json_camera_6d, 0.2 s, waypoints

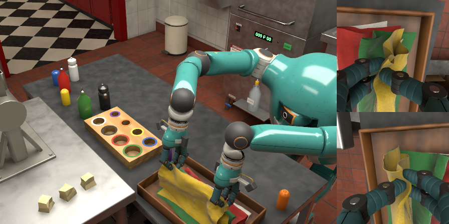R 2 175 1124, -17 89 43, 70 -20 68, 0, tips 0 8 141, 12 19 146, -12 23 145. L 144 264 1013, -14 87 47, -71 24 -66, 0, tips 0 -8 138, 12 -17 145, -12 -16 145. Base. Camera 902, 0 -82 -57
{"right": {"position": [0.002, 0.175, 1.124], "rotation": [-0.690, -0.415, 0.593, 0.705, -0.196, 0.682], "gripper": 0.000, "thumb": [0.000, 0.008, 0.141], "index": [0.012, 0.019, 0.146], "middle": [-0.012, 0.023, 0.145]}, "left": {"position": [0.144, 0.264, 1.013], "rotation": [0.687, 0.425, -0.590, -0.713, 0.238, -0.659], "gripper": 0.000, "thumb": [0.000, -0.008, 0.138], "index": [0.012, -0.017, 0.145], "middle": [-0.012, -0.016, 0.145]}, "base": [0.000, 0.000, 0.000]}

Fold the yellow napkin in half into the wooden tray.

{"right": {"position": [-0.001, 0.182, 1.126], "rotation": [-0.690, -0.420, 0.589, 0.702, -0.191, 0.686], "gripper": 0.000, "thumb": [0.000, 0.025, 0.127], "index": [0.012, -0.005, 0.136], "middle": [-0.012, 0.010, 0.140]}, "left": {"position": [0.147, 0.265, 1.017], "rotation": [0.686, 0.425, -0.590, -0.713, 0.236, -0.660], "gripper": 0.000, "thumb": [0.000, -0.021, 0.129], "index": [0.012, 0.002, 0.137], "middle": [-0.012, 0.004, 0.136]}, "base": [0.000, 0.000, 0.000]}
